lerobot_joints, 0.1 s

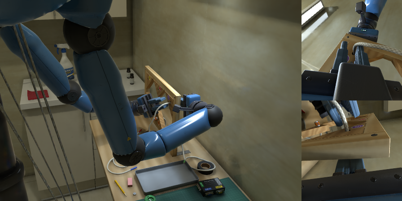R joints 19 9 93 78 -86 14, 561 -150 237, 42 89 -19, 10 17 98, 5. L joints -16 23 45 120 -90 151, 504 -108 235, -6 -88 47, 5 -47 -88, 20. Torso joints 790. Base. Camera -307 -720 731, 69 58 -43, 65 -76 2
{"right_j1.pos": 18.9, "right_j2.pos": 8.7, "right_j3.pos": 93.1, "right_j4.pos": 77.8, "right_j5.pos": -86.3, "right_j6.pos": 13.8, "right_grip.pos": 5, "left_j1.pos": -16.2, "left_j2.pos": 22.9, "left_j3.pos": 45.2, "left_j4.pos": 120.1, "left_j5.pos": -90.1, "left_j6.pos": 150.6, "left_grip.pos": 21, "t1.pos": 789.8, "forward.pos": 0.0, "left.pos": 0.0, "turn_left.pos": 0.0}

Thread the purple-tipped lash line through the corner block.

{"right_j1.pos": 19.2, "right_j2.pos": 10.9, "right_j3.pos": 90.3, "right_j4.pos": 77.9, "right_j5.pos": -86.4, "right_j6.pos": 13.1, "right_grip.pos": 0, "left_j1.pos": -12.7, "left_j2.pos": 22.0, "left_j3.pos": 46.2, "left_j4.pos": 118.0, "left_j5.pos": -92.5, "left_j6.pos": 151.6, "left_grip.pos": 21, "t1.pos": 789.8, "forward.pos": 0.1, "left.pos": -0.1, "turn_left.pos": 0.0}
